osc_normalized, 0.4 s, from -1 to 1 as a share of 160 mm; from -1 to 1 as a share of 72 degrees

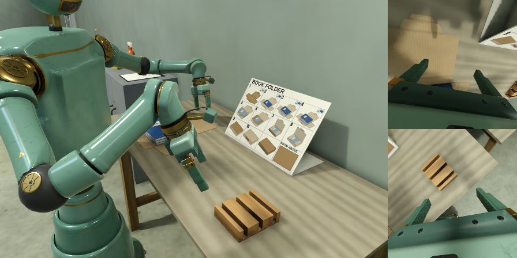R 535 -265 218, 43 6 -90, 14 -99 0, 110. L 463 445 106, 15 -23 -96, 56 -78 27, 110. Base. Camera 591 -808 592, -12 89 -43, 99 13 -1

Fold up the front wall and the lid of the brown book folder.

[-0.001, 0.002, 0.001, 0.000, 0.000, 0.000, -1.00, 0.000, 0.000, 0.000, 0.000, 0.000, 0.000, -1.00, -0.214, 0.412, -0.036]
